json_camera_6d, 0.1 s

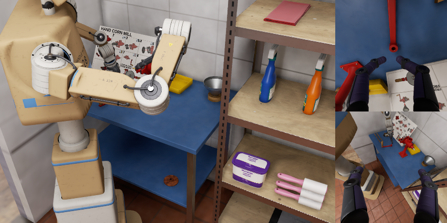R -40 -185 1311, -30 11 95, 89 -33 32, 126, tips 0 -74 146, 0 74 147. L -269 -148 2009, 20 70 69, -68 -41 61, 22, tips 0 20 146, 0 -19 146. Base. Camera 1104, -2 -82 -57
{"right": {"position": [-0.040, -0.185, 1.311], "rotation": [-0.347, -0.938, 0.004, 0.890, -0.328, 0.317], "gripper": 0.126, "thumb": [0.000, -0.074, 0.146], "index": [0.000, 0.074, 0.147]}, "left": {"position": [-0.269, -0.148, 2.009], "rotation": [-0.705, 0.588, -0.396, -0.681, -0.405, 0.610], "gripper": 0.022, "thumb": [0.000, 0.020, 0.146], "index": [0.000, -0.019, 0.146]}, "base": [0.000, 0.000, 0.000]}

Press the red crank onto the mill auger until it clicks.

{"right": {"position": [-0.040, -0.184, 1.311], "rotation": [-0.348, -0.937, 0.004, 0.890, -0.329, 0.316], "gripper": 0.126, "thumb": [0.000, -0.074, 0.146], "index": [0.000, 0.074, 0.147]}, "left": {"position": [-0.270, -0.139, 2.017], "rotation": [-0.705, 0.589, -0.396, -0.681, -0.405, 0.610], "gripper": 0.031, "thumb": [0.000, 0.026, 0.146], "index": [0.000, -0.025, 0.146]}, "base": [0.000, 0.000, 0.000]}
